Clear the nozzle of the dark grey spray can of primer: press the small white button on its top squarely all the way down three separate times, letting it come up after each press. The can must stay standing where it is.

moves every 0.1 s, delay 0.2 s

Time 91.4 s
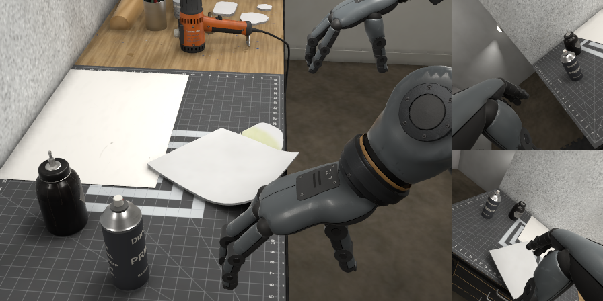C537 R552607451501600500400501509096t517487622i529606624m506607625r482607621e642607482 L517607342501600500600499491096t517513622i529394623m506393625r482393621e588610281

hold
R500498500 L500498500
R500492500e500492500 L500492500e500492500
R500485500e500484501 L500485500e500484499
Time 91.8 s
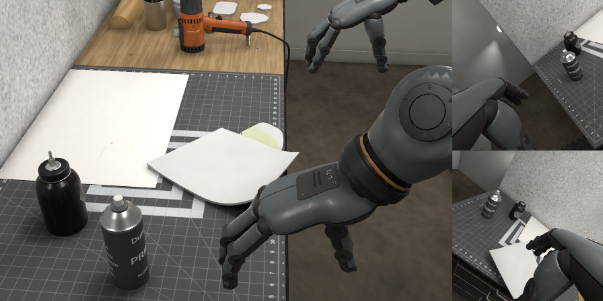C537 R552607451501600500400501509096t517487622i529606624m506607625r482607621e642607482 L517607342501600500600499491096t517513622i529394623m506393625r482393621e588610281

R501479500e500479500 L501479500e500479499
R501475500e499477498 L501475499e500478502
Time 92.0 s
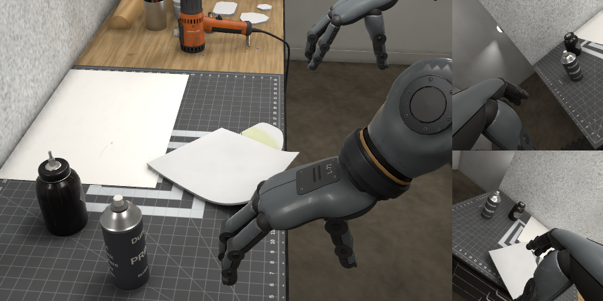C537 R552604451501600500400501509096t517487622i529606624m506607625r482607621e642606482 L517604342501600500600499491096t517513622i529394623m506393625r482393621e588609281

R500475500e499478498 L500475500e500478503
R500478500e499479499 L500478500e500479501
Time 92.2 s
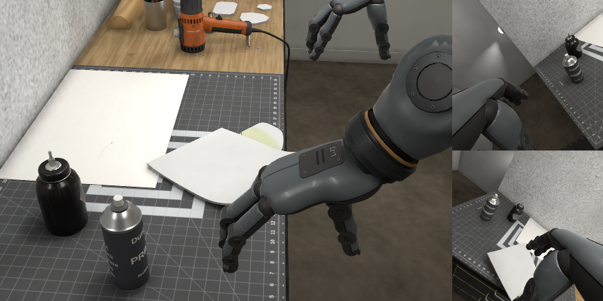C537 R552598451501600500400501509096t517487622i529606624m506607625r482607621e642599482 L517598342501600500600499491096t517513622i529394623m506393625r482393621e588602281

R500479500e500479500 L500479500e500480500
R500480500e500480500 L500480500e500480500
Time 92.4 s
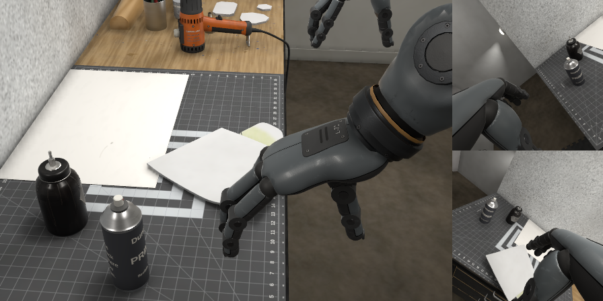C537 R552594451501600500400501509096t517487622i529606624m506607625r482607621e641596482 L517594342501600500600499491096t517513622i529394623m506393625r482393621e588599281

R500481499e500481500 L500481500e500481499
R500482500e500481501 L500481500e500481499
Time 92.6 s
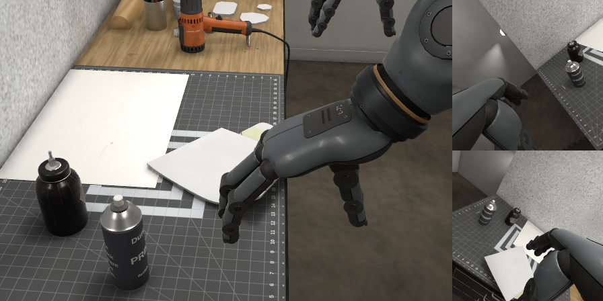C537 R552589451501600500400501509096t517487622i529606624m506607625r482607621e641592482 L517589342501600500600499491096t517513622i529394623m506393625r482393621e587595282

R500480500e500480500 L500480500e500480500
R500480500e500480500 L500480500e500480500
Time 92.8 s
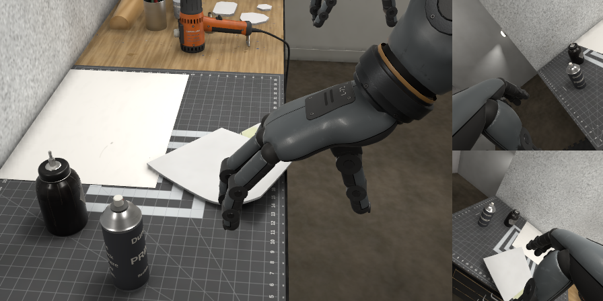C537 R552585450501600500400501509096t517487622i529606624m506607625r482607621e641587482 L517585342501600500600499491096t517513622i529394623m506393625r482393621e587590282

R501483500e501481502 L500483500e501481498
R500490500e502487503 L500490500e501486496
